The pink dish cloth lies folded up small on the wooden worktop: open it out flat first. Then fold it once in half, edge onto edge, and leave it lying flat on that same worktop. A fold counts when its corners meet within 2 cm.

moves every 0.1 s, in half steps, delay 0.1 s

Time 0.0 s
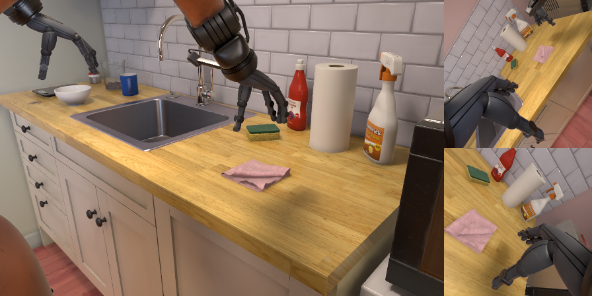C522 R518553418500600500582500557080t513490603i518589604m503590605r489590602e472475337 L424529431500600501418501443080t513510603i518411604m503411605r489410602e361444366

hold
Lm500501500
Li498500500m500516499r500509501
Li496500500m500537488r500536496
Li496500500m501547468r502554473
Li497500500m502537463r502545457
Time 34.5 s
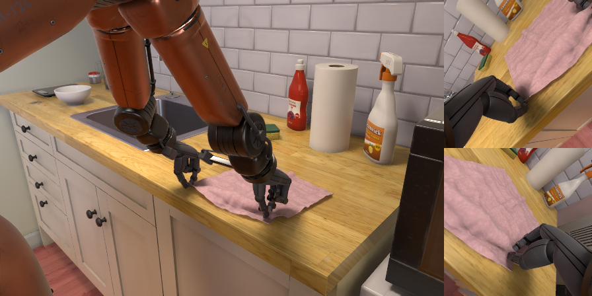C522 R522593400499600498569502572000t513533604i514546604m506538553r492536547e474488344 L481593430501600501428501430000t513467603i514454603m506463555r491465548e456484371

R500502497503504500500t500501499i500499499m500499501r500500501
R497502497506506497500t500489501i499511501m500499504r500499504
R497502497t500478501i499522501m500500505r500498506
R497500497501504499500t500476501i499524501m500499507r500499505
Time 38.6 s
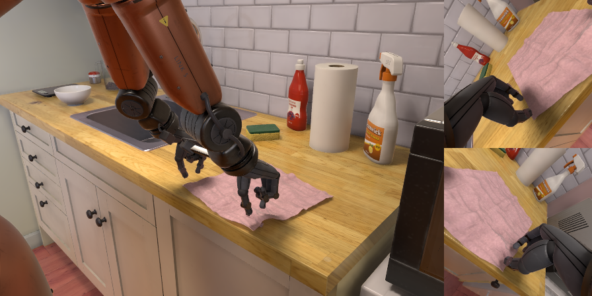C522 R515587392500600500578500562011t513523604i513556605m506536562r492534555e466478342 L484587432500600501421501438011t513477604i513444605m505463562r491467556e449476378

R504530496 L503528503499502501500
R501526499 L500524500
R500516500 L499516499
R499508499 L499508499
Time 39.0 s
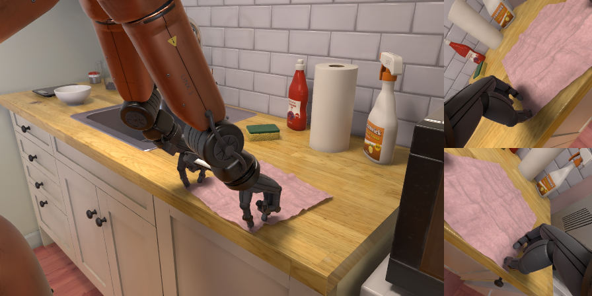C522 R516593392499600500579500561011t513523604i513556605m506536562r492534555e468482344 L484593432499600500420499439011t513477604i513444605m505463562r491467556e452481380

R499504499 L500502500
hold
hold
Rt500504500i501496500 Lt500496500i500503500
hold
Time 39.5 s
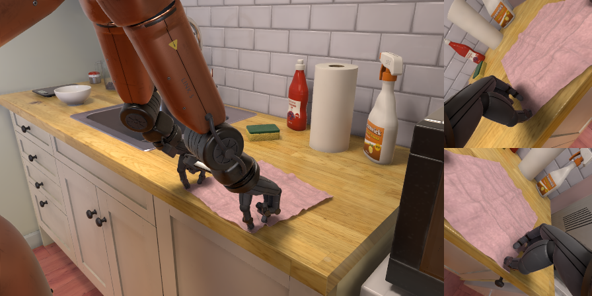C522 R516593392500600500579500561010t513523604i513556605m506536562r492534555e469483344 L484593432500600500420500439011t513477604i513445605m505463562r491467556e452482380

Rt500504500i500496500 Lt500496500
Rt500504500i500496500 Lt500496500i500503500
Rt500504500i500496500 Li500503500
Rt500504500i501496500 Lt500496500i500503500
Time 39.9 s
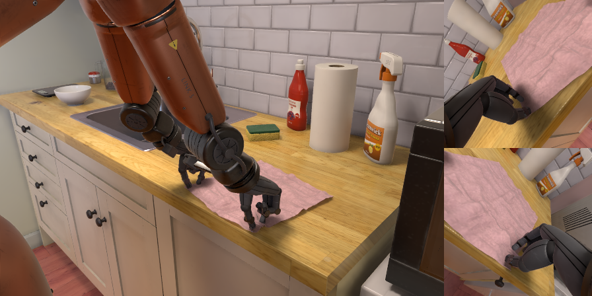C522 R516593392500600500579500561004t513527604i513551605m506536562r492534555e469483344 L484593432500600500420500439004t513473604i513448605m505463562r491467556e452482380

Rt500501500i500499500 Lt499496500i500504500
Rt500505498i501495498r500500499
Rt500508497i501492497m500500497r500500497 Lt500499500i500501500
Lt501495498i501505498m500500499r500500499
